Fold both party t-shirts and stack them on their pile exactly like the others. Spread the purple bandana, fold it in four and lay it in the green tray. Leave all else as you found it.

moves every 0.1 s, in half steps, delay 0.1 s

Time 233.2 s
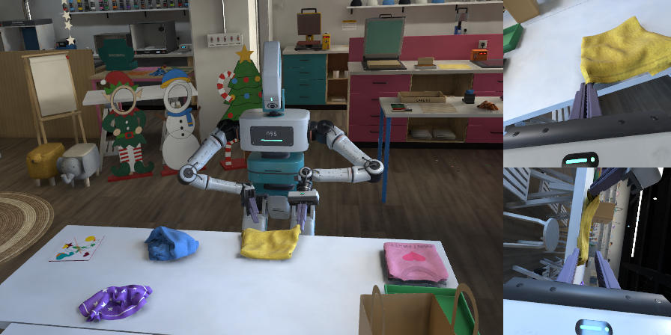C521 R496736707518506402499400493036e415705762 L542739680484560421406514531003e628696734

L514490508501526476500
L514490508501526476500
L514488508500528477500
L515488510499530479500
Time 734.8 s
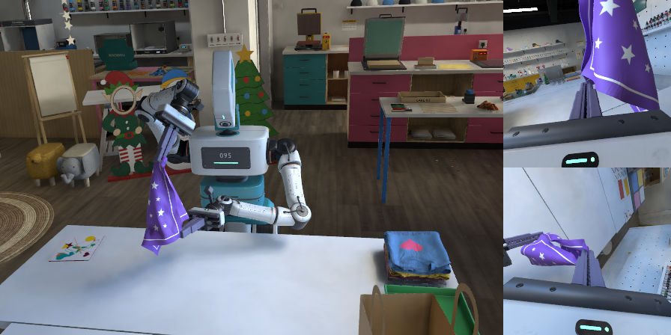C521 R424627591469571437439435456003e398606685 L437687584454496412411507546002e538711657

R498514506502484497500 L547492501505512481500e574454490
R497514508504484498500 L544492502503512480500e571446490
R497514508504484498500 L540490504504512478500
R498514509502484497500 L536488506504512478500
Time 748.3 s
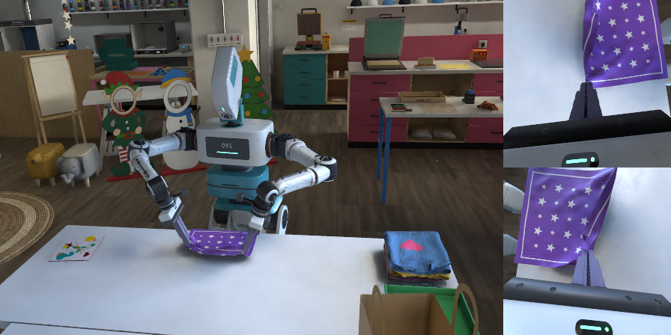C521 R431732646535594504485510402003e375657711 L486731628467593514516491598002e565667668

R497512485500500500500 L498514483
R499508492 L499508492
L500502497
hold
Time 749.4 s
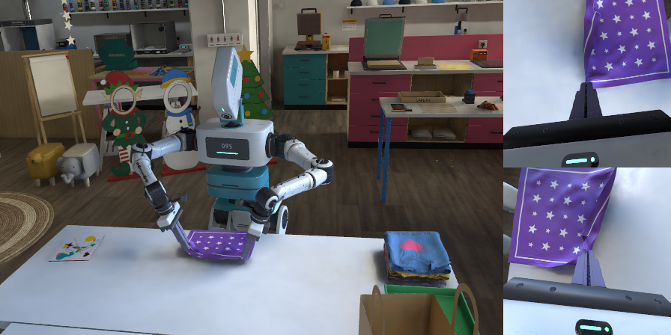C521 R430735643535594504485510402003e378660709 L486734625467593515516490598002e562669667

hold
R500502497 L500504497
R499506492503500500500 L499508492501500498500
R499512489 L497514488
R498516486 L498518483503498500500
R497516485503500500500 L498518483
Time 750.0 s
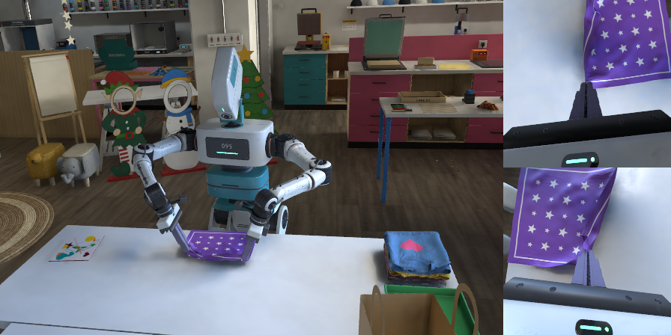C521 R430736642535593505485511402003e380661708 L485736623468593515516489598002e560670666

R498518483 L498520480503500500500
R498518483 L498520480
R497516485502500501500 L498518483
R499510489 L497514488500500500500
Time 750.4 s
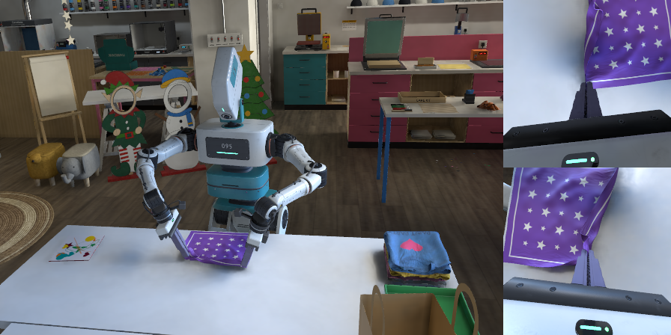C521 R429740638536593507485513402003e386665705 L485740619468593518515487598002e555672664

R501508493501500498500 L499510489
R498506496
L500502500501500498500
hold
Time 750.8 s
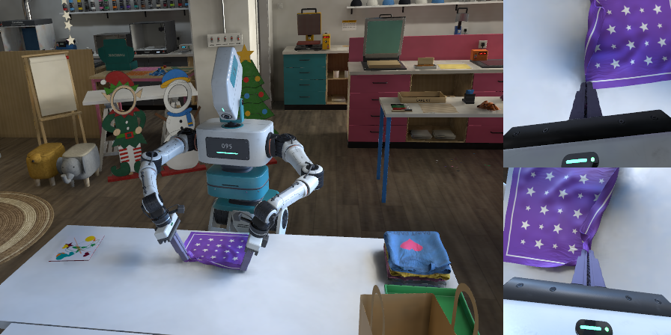C521 R429742636536593508485514402003e389668704 L484742617468593518515487598002e552673664

hold
hold
R500500500500500500525
hold
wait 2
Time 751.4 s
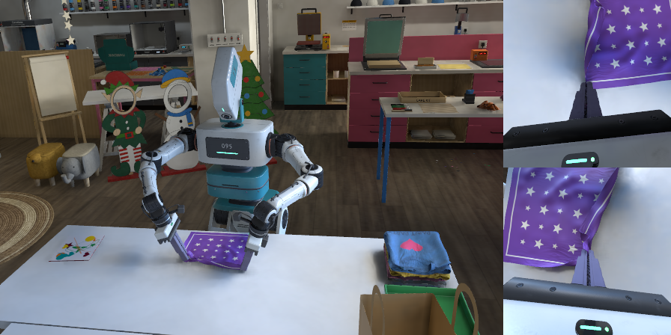C521 R429742636536593508485514402003e389667704 L484742617468593518515486598002e552673664

hold
hold
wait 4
R501500498
R498500496500504503500
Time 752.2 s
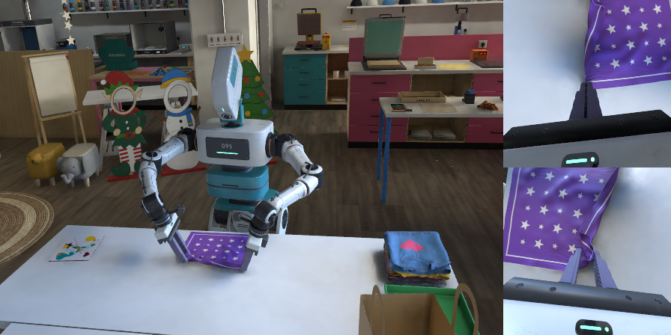C521 R429742636536593508485514402028e389668704 L484742617468593518515486598002e552673664

R493500492499506504504
R490500487501510506500
R487500485499514507508
R485500483498516509500
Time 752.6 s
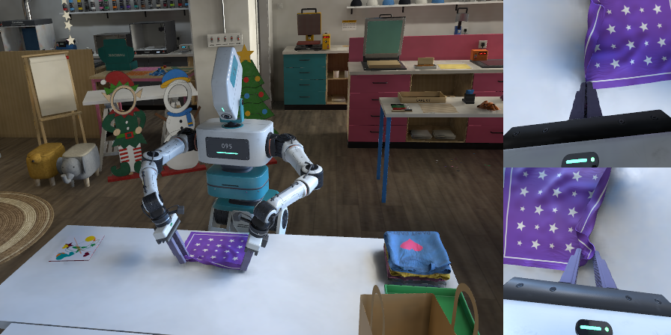C521 R427742634533594506478514403028e390667703 L484742617468593518515486598002e552673664

R482500484500516510510
R481500482500518510500
R478498483498518509500
R477496484498518509500
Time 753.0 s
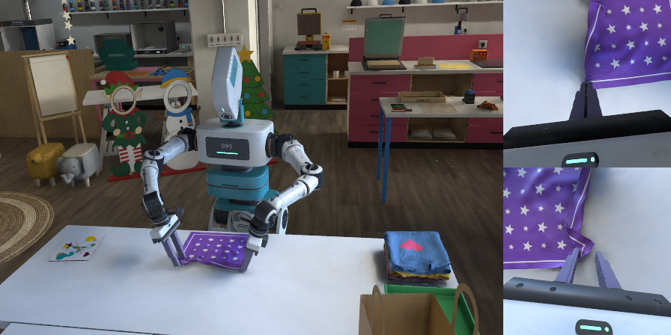C521 R423742631527596501465511407038e391666703 L484742617468593518515486598002e552673664

R477494484498518509500
R481488488497516508500
R486484492497514508503e493476502
R492478494497510508500e497474500
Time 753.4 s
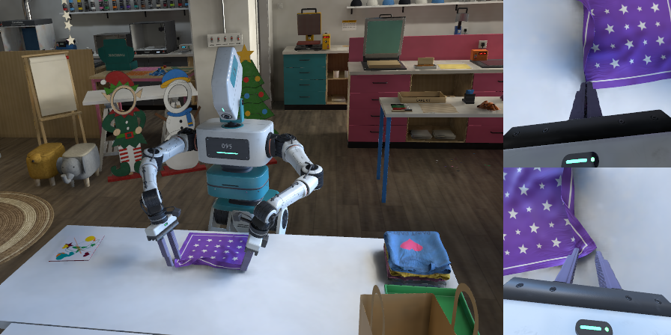C521 R419740628521598496453507412038e391664703 L484742617468593518515486598002e552673664

R497472495498506506500e499474504
R497470498498504503500
R497470498498502503500
R497470498498502503500
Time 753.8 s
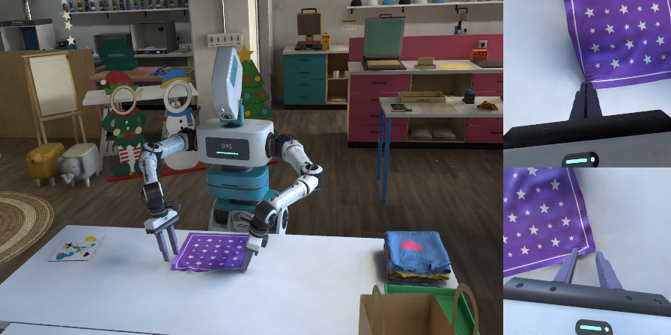C521 R418734627516598493448503414041e390658704 L484742617468593518515486598002e552673664

R497470500499504504500
R497472500
R500476500499502502500
R501482498
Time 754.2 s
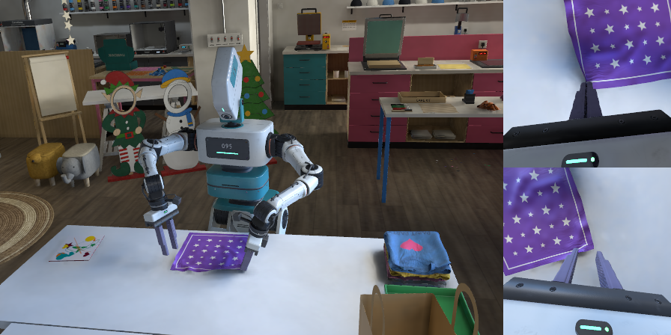C521 R417728627514599492447501415041e389654704 L484742617468593518515486598002e552673664

R498486499499500502500
hold
hold
hold
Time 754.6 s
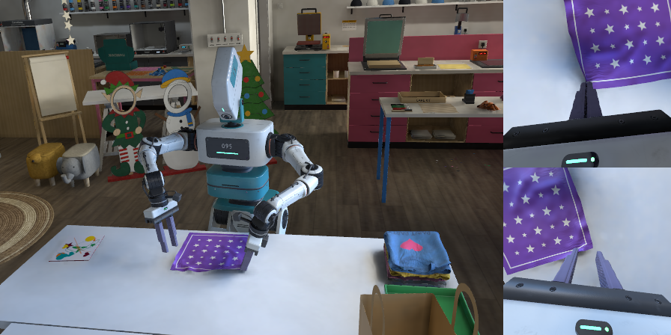C521 R417725626513599491446499416041e389652705 L484742617468593518515486598002e552673664

hold
hold
R503500500
hold
hold
hold
L500500500500500500522
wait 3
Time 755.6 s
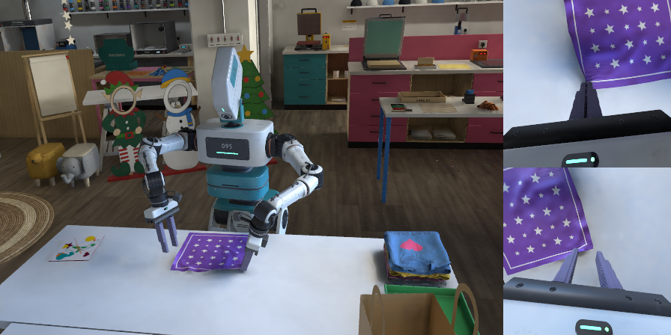C521 R417725626513599491447499416041e389652705 L484742617468593518515486598002e552673664

hold
hold
hold
L498500499
R502500504500504500500 L499500494500500500503e496492499
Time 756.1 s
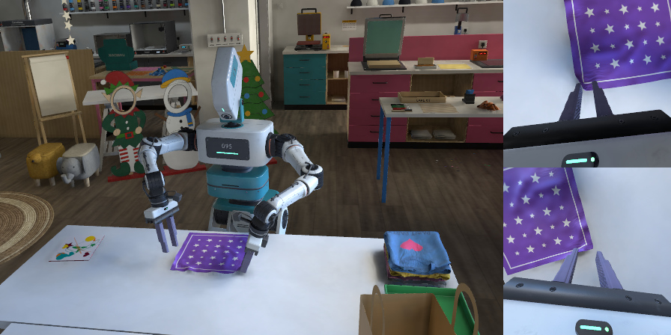C521 R417725626513599491447499416041e389652705 L485742617468593518515486598024e552673664

R506496512497506500500 L498502486497500500500
R510492520496510499500 L496500479493500499504
R515488530496514499500 L494500475492498497500
R522488537496514499500 L495498473492498497500
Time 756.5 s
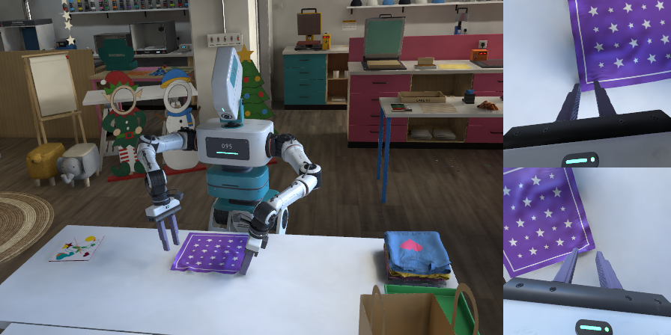C521 R419724629512599489442498418041e385650707 L484742614469594516515488598031e550672663

R529486541494514498500e472460526 L498496473491496498500
R532488543494514498500 L498492480491492498504
R535490543496514499500 L499490489494488498500
R536494541498514499500 L501488496497486495500
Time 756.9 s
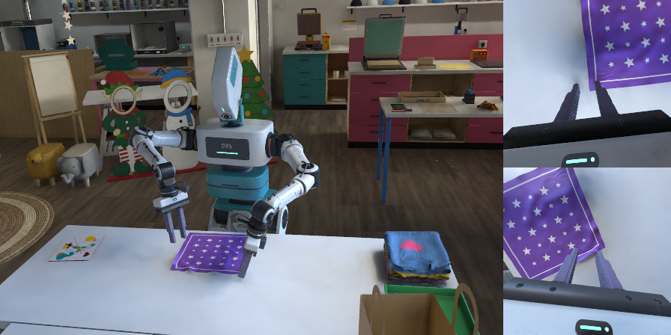C521 R425722638512598483434495425041e379642713 L483741609470595509511494599035e548671663

R539496538500512497500 L501484498499484494500
R540496536498512496500 L501478498499482494503
R543496536497512498500e507474508 L501476498499482494500
R543496536498512499500e513472505 L501476498501482496500
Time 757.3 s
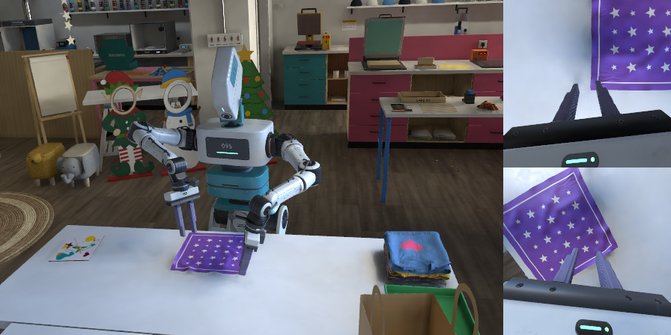C521 R433720646511597479426494433041e378637715 L483738608473596504499495600038e550668663

R544498535498512499500e516476502 L501476498501482496500
R535500527500508497500e503498500 L500482500501486496500
R516500512e485530493
Re475554490
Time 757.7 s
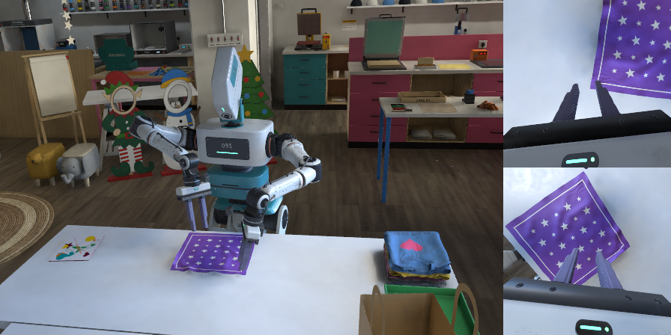C521 R442720653510597477421494439041e381633716 L484733608476597501486495599038e550665663

Re476564489 L500502500
Re480566490
Re485566490
R500500500e490568490
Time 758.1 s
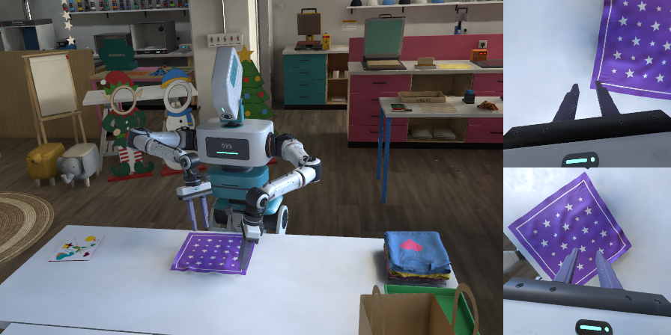C521 R443720654511597477421494439041e376646714 L484733608476597501486495599038e550665663

Re495568491
R509500505498504499500e502556491 L500496500500496500503
R526502518498508499500 L500490500500486497500
R543502529498510499500 L500484500501478496500
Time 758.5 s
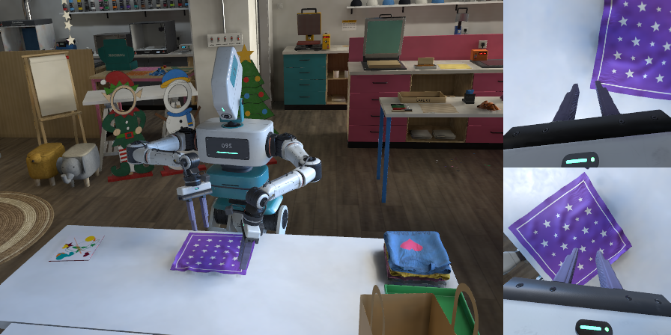C521 R443720654511597477420495440041e374660712 L483732608476597501484495599038e550665663

R548502530498510499500 L502484501501476496500
R548504530497510498500 L502484501500474497500
R549506528498510496500 L500484503500474497500
R550508527500510497500 L501484506500474497500
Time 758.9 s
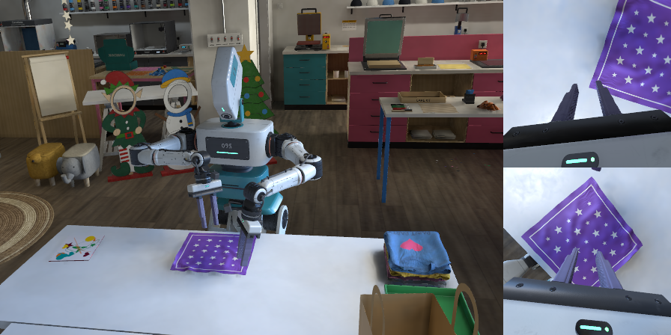C521 R453720660510596474415495447041e378660709 L484729608479598497467496594041e551663663

R549510525500510497500 L501486506500474497500e504484501
R549510525500510497500 L502488507501474496500e505484504
R548510523500510497500 L501488508501472496500e503488502
R547512521500510497500 L499490507501472498500e502490501
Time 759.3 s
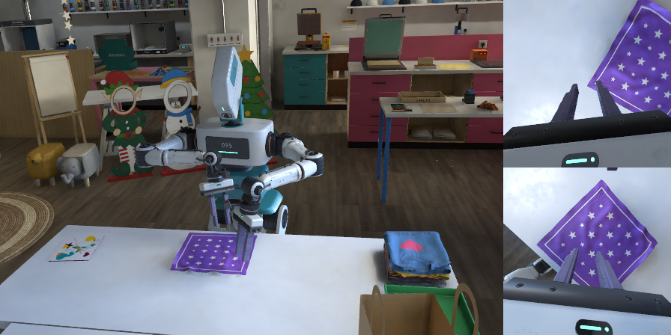C521 R464722666510596473411496454041e385661705 L484726609483598493448497585041e552659663

R545512520498510496500 L499492507501474498500e497486500
R542512518500510497500 L502496507501474496500
R536510516500510497500 L501496506500472497500
R535512514498508499500 L501502506500472500500
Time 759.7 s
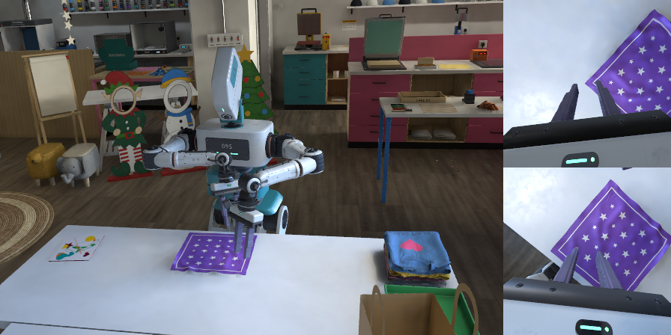C521 R474725670510595471408498461041e394662702 L484724611487599490431498573041e552657664

R533512513500508500500 L499504504500474500500
R531512512501508498500e533498493 L499508504500474500500
R530514513500508497500 L499510504499472502500
R529514512500508497500 L499512504499472502500
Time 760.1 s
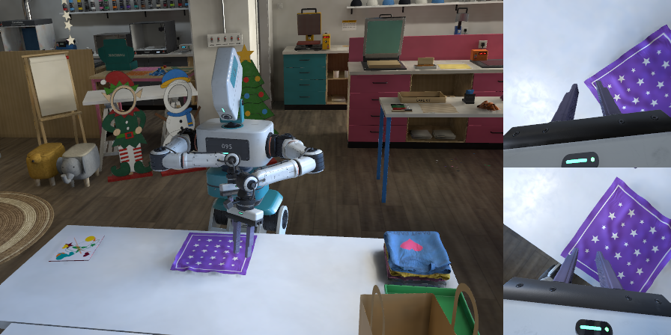C521 R482728673508595471405498467041e401663700 L484725612490599487417499556041e552657664

R527516511500508500500 L499514504502474501500
R527516508500508500500 L499518504502474501500
R527516508501508498500 L499520504500472500500e500500500
R522516507501508498500 L501522506500474500500e498500499
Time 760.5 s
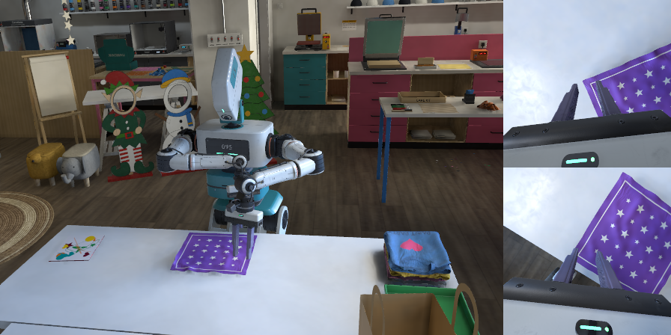C521 R488731675507595470404499473041e408664699 L484728613491599485407498538041e552658664

R518516506498508499500 L499522504500476500500e500504500
R515514504498506499500 L499520504499480502500e498506499
R512510504501504498500 L499514502499486502500
R506508502 L500508500500490500500
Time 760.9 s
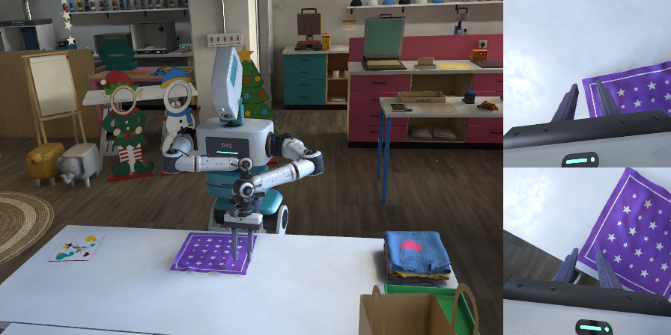C521 R492734677506595470402500479041e413665698 L484733614494598483402497520041e552659663

R503502500500502500500 L500504500
hold
hold
hold
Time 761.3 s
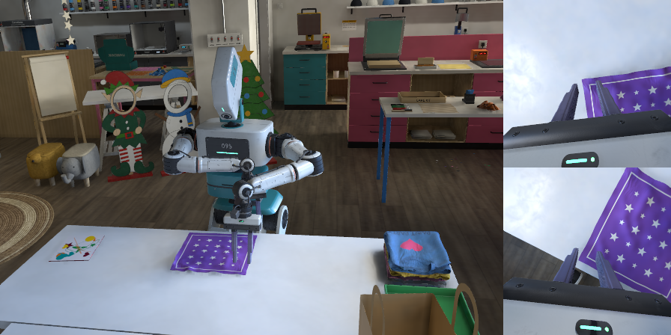C521 R493735677506595470402500481041e414666698 L484734614495598483401497515041e552659663

hold
R500504500 L500506500
R503510500499500502500 L500512500
R504516501 L500520500
R504520501499502504500 L500528503
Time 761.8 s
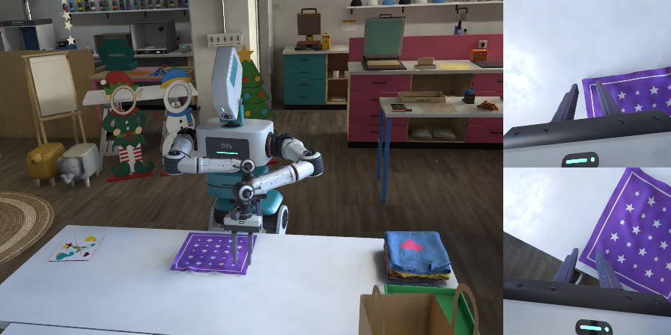C521 R494737677505595469402499481041e415666698 L484736614495598483401497516041e552660663

R502524501 L499532502
R500526500 L500530500
R500522500 L500522500
R502514501 L500514500
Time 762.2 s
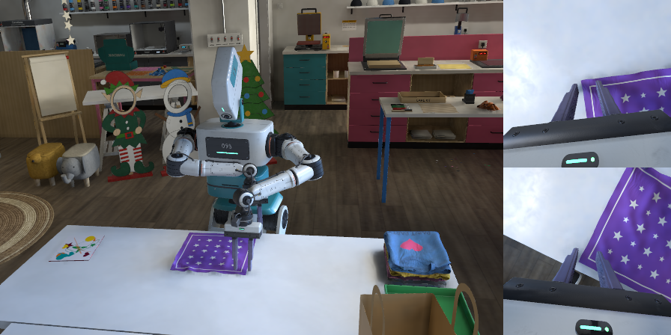C521 R494742677503595469402497482041e417669698 L484742614495598483401497516041e551663663

R502506501
R500502500 L500502500
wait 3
R500502500 L500502500
L500504500
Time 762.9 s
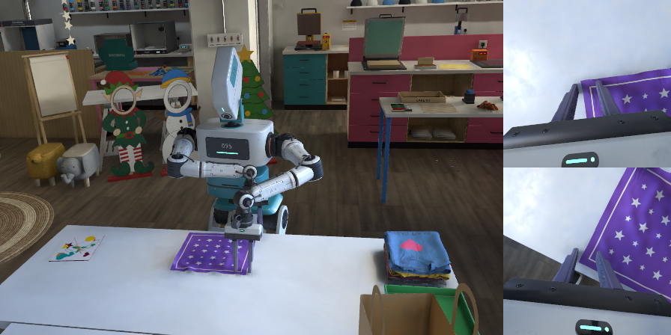C521 R494743677503595469402497482041e417670698 L484744614495598483401497516041e551664663

R500502497
R500502497 L500502500
R500502500 L498504499
R500502500
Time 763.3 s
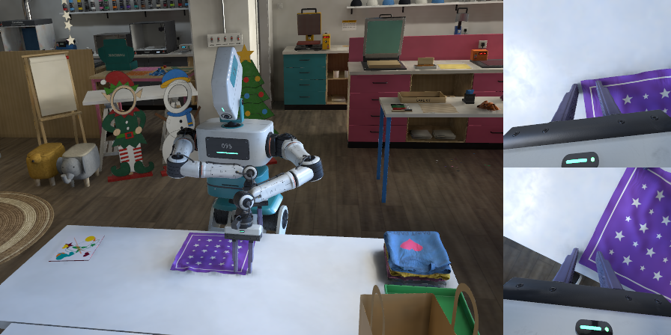C521 R494744677503595469402497482041e417670699 L484744614495598483401497516041e551664663

R500502500 L500502500
R498502499500500500495 L500504500500500500495
R498502499 L497504500
R496502499500500500490 L494504501500500500490
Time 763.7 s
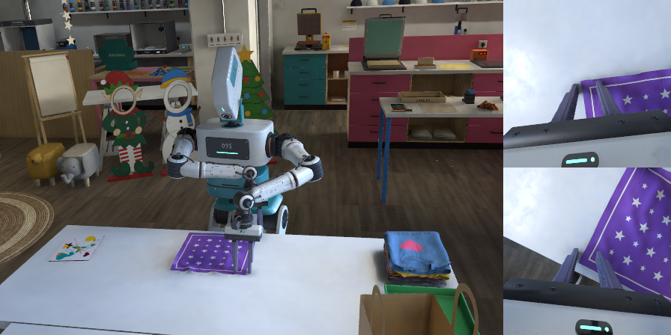C521 R494744677503595469402497482041e417670699 L484744614495598483401497516041e551664663

R494502498 L494504501
R494502498500500500491 L494504501500500500485
R494502498 L496504499
R494504498500500500494 L494506501500500500495
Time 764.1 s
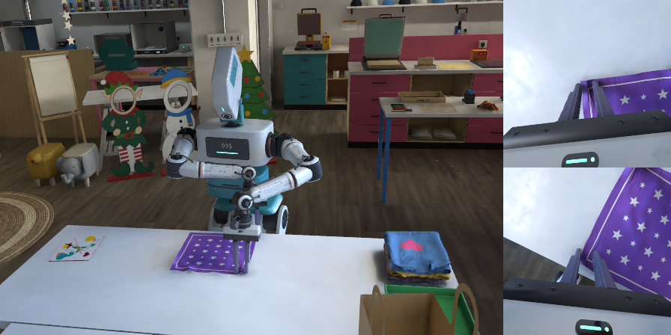C521 R493744676503595469402497482027e416670699 L482744614495598483401497516026e550664663

R494504498 L494504501
R494504498500500500496 L496504502501500498496
R492504497 L494504501
R492506497500500500496 L494504501500500500496
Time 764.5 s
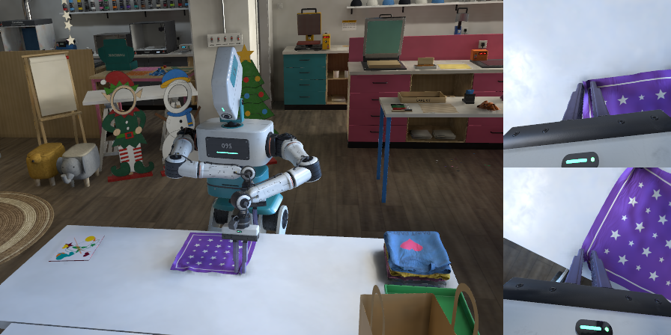C521 R492744676503595469402497481017e415670699 L481744614495598483401498516017e549664662

R494504498 L494506501
R493504499502500501494 L494506501500500500494
R490504497503500500494 L492506501500500500494
R488506499 L493506502
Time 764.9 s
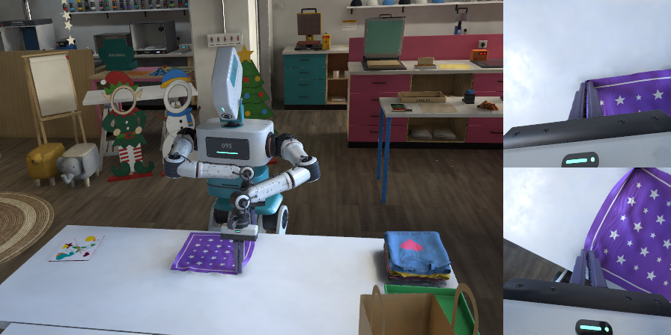C521 R491744676504595469402497481007e414670699 L480744614495598483401497516004e548665662

hold
hold
L500508500
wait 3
R496500499 L498500499
R494492501 L497490500
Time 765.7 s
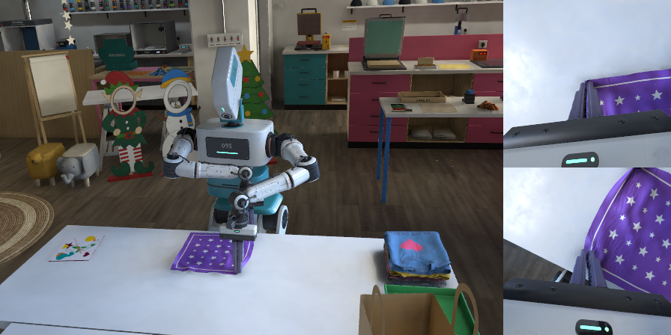C521 R490744676504595469402498481007e412670699 L479744615495598483401497516004e548665662

R492480501500502500500 L492476501501500498495
R488470503500504500495 L489464501498498499500
R480466502500506500500 L483462502497498498500
R476464502501506498500 L478464503495500496500
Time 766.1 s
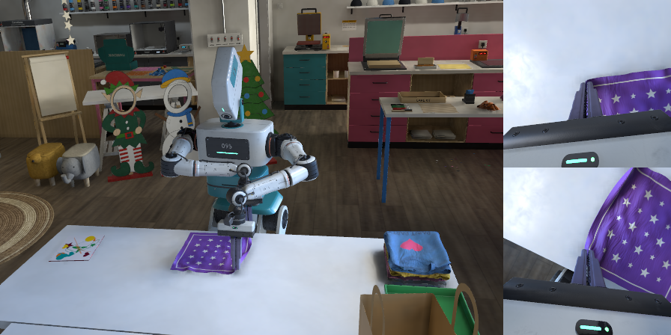C521 R488740676504595469402498483004e411668699 L478740615495598483401498515003e546663662

R472462503500508497500 L472464503494500498500
R469464504500508497500 L471466505494500498500
R468466505500508497500 L469466504
R467468507502508497500 L469468504495498496500
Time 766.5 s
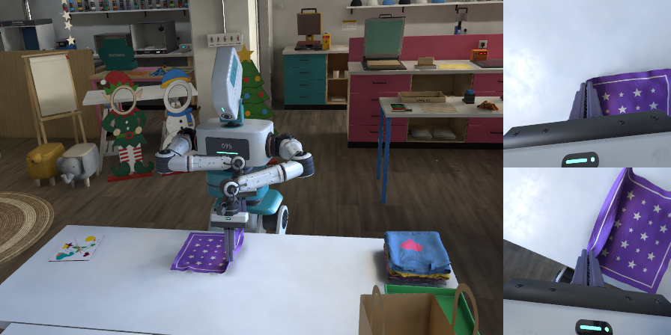C521 R482731677504595469401500488003e404665699 L472732616497598479401500515003e542659661

R465472506501510498500 L466470504494498498500e466476498
R464476504500510497500 L464474504494500498500
R461478505500510497500 L462480506494500498500
R457482507501512498500 L458484505491500498500
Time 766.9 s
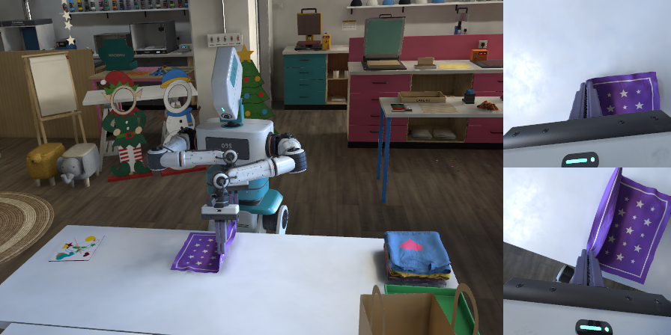C521 R474725678504595469400503495003e396662701 L465725617499597475401503514003e535655661

R457486507501512498500e459490514 L458486505491498498500
R457488507500512497500e456488517 L457488507492498497500
R454492507500512497500 L457490507492500497500
R454496507500512497500 L457494507493500499500
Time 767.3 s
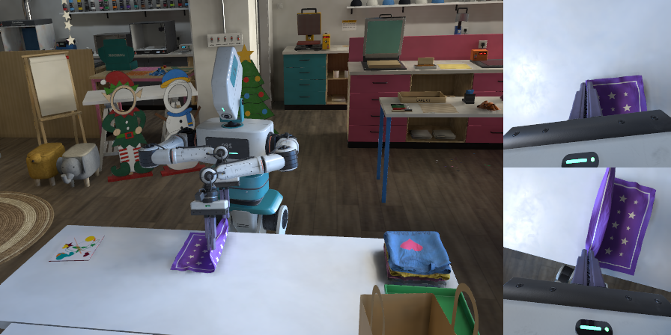C521 R464721680503595468400505504003e387660705 L455722618501595469401506513003e526653662

R454502507501512498500 L455500505492500501500
R454508507501512498500 L455508505493500499500e457498507
R454512507501512498500 L458514505493500499500
R455514505500512500500 L458516505493500499500
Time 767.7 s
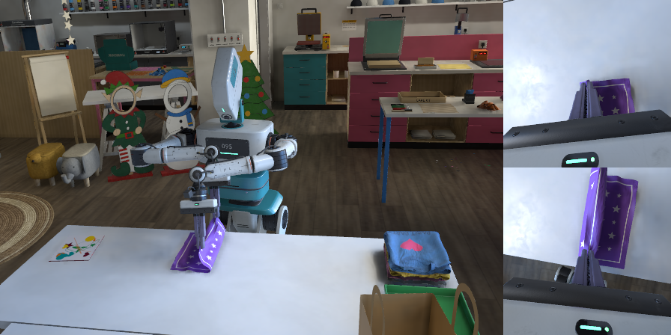C521 R454722681502595468401507513003e378661709 L445722620502593464401507513003e516653663

R458518505500512500500 L459520506493500499500
R457522507500512500500 L459520506492500501500
R459524506500512500500 L462524506493500502500
R462526506500510500500 L464526504494500501500
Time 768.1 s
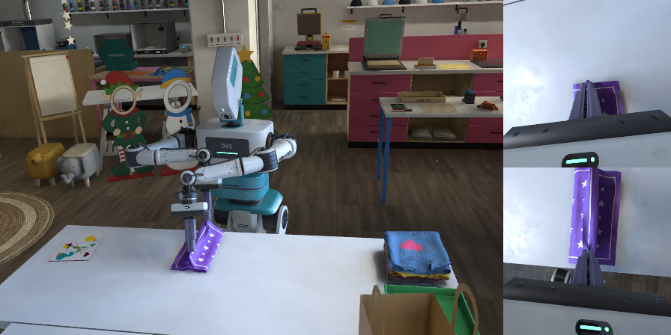C521 R444726683500595468403507522003e370664714 L436726621502591459401508512003e508655665

R464530504500510500500 L466530504494500501500
R465534506500510500500 L468532505494500501500
R468534505500508500500 L469534504494500501500
R469534504500508500500 L471536505494500501500
